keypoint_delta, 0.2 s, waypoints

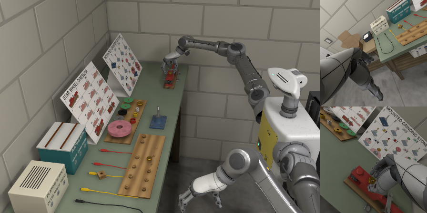R 60 994 1997, 0 100 0, -100 0 -1, 30, tips 15 27 134, 26 74 135, 7 74 135, -11 44 71. L 134 881 783, 0 100 0, 100 0 2, 104, tips 9 10 133, 25 -112 135, 7 -113 135, -11 -113 131. Base. Camera 1083, 0 53 85, 100 0 0

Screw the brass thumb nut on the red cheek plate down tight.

R501499500496500500505500500t500502500i500500500m500499500r500500500 L501500500
